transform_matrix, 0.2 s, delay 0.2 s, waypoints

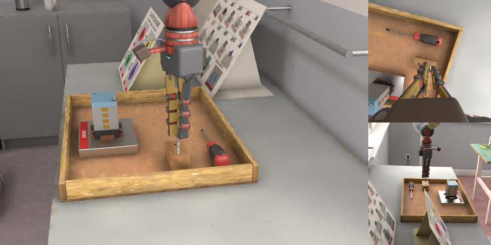R 659 43 100, 0 0 -100, 39 -92 0, 8. Base. Camera 616 -842 494, 5 92 -40, 100 -5 0
matrix: 0.921 0.390 -0.004 0.659 0.390 -0.921 0.000 0.043 -0.003 -0.001 -1.000 0.100; gripper: 0.008
base: 0.000 0.000 0.000

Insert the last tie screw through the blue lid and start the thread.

matrix: 0.921 0.389 -0.003 0.658 0.389 -0.921 0.005 0.042 -0.001 -0.006 -1.000 0.103; gripper: 0.000
base: 0.000 0.001 0.000
